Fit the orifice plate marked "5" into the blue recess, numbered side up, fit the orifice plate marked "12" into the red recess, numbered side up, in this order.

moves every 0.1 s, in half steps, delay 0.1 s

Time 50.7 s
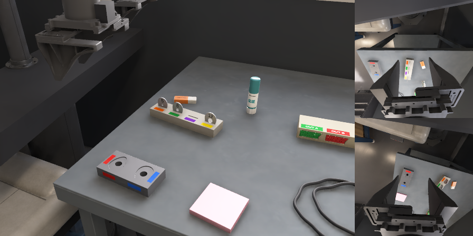C532 R451554379501600501529499596075 L462554443501600500529500596075

hold
R506506506504492498500 L505500522
R515514515507478496467 L516498555499500498500
R534522525511464491500 L519496581497500499500
R557528533513452486500 L519492585496498500500
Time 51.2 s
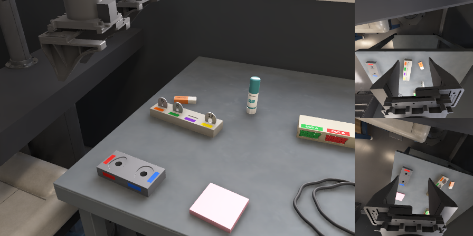C532 R454555381503600504519496598075 L464555449501600500529500596075

R578536542514444481500 L513492566
R596542550515438478500
R606546556516436475500
R611548560515434473500
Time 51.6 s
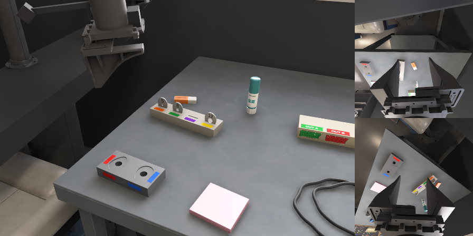C532 R465561387510599513490488599056 L465554457501600499528501596075

R609552561514436472500
R607554562512436473500
R602556560512438473500
R595556560511442474500
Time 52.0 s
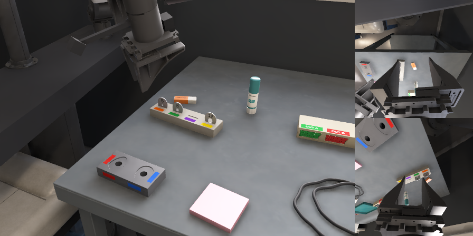C532 R482570396518595525453486587042 L465554457501600499528500596075

R583554555509446475500
R574552551510452476500
R555550543507458480500
R538548536507464484500
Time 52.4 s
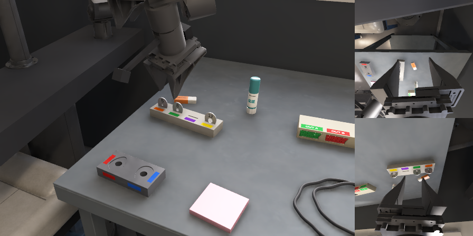C532 R496580405522590537426490567042 L465554457501600499528500596075

R525544529505472488500
R518536524504480491500
R510530518
hold
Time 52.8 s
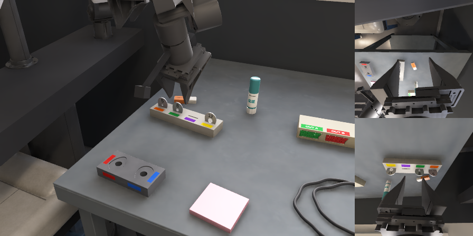C532 R500584408523588541418495557042 L465554457501600499528500596075

hold
hold
R481506515506498499500
R466500526509500495500
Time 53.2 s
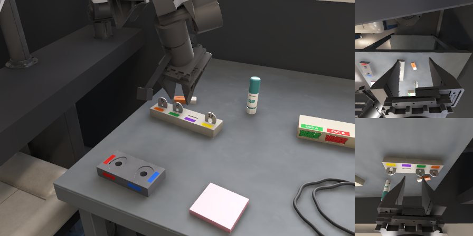C532 R500585409524588542418495557042 L465554457501600499528500596075

R445498537511500491500
R440494544512500489500
R446496548514498488500
R457506546512498489500
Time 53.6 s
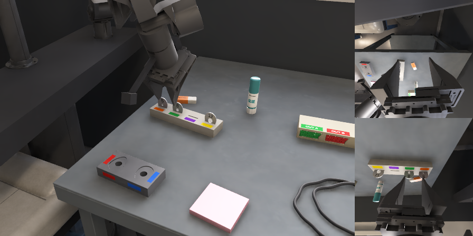C532 R491587414526585546418494557042 L466554457501600499528500596075

R471524539509500495500
R481538531
R492536523503500501500
R502534517500500500500
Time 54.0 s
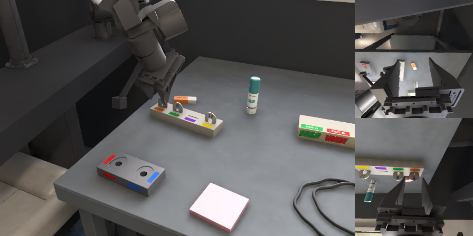C532 R487590419529582549418495557042 L465554457501600499528500596075

R502536512
R500536512
R499532510
R500524509
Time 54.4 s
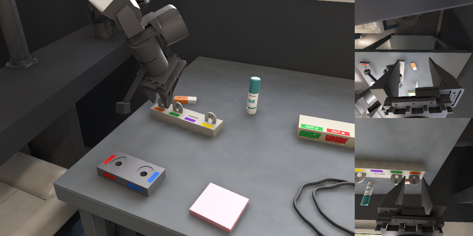C532 R488595422529582550418495557042 L465554457501600499528500596075

R501516506
hold
R500512504
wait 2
R501512506500500500500
R500510509
hold
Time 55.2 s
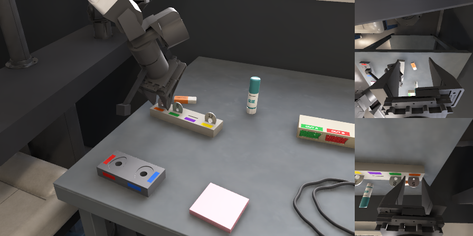C532 R488595422529582550418495557042 L465554457501600499528500596075

hold
hold
R500510504500500500497
hold
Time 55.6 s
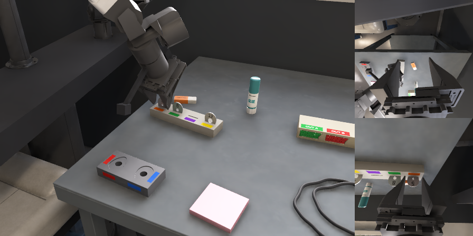C532 R488595423529582550418495556041 L465554457501600499528500596075

R499512503498502501497
hold
R496512502499500503497
hold
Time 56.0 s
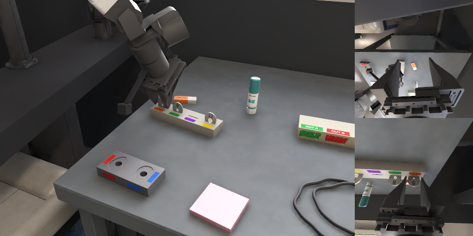C532 R489595423530581550418496557033 L465554457501600499528500596075

R496510502499500503497
hold
R496510502499500503497
hold
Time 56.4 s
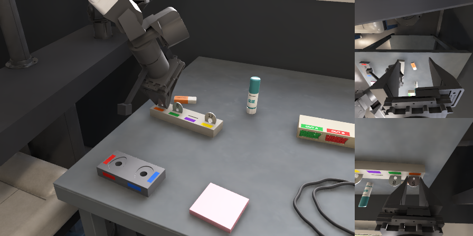C532 R489595423530582550418496557029 L465554457501600499528500596075

R496506502
R498488501500500500500
R500466500
R498448501
R501432502499500498500
R506424494492500498500
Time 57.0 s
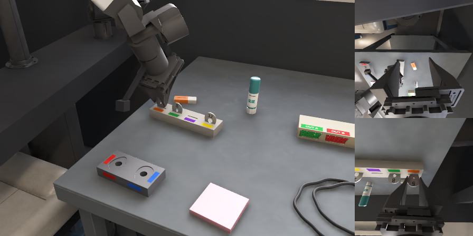C532 R488592423528582549418494557029 L465554457501600499528500596075

R509424479482502501500
R509442438466506509500
R506462399454508516500
R501478374448508522500
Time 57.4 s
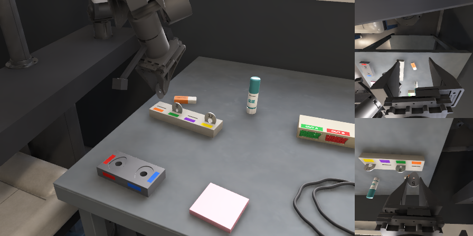C532 R488583416526589538419498559029 L466554457501600499528500596075

R501494356446506525500
R496506352446502530500
R491512352448498533500
R491514359451496536500
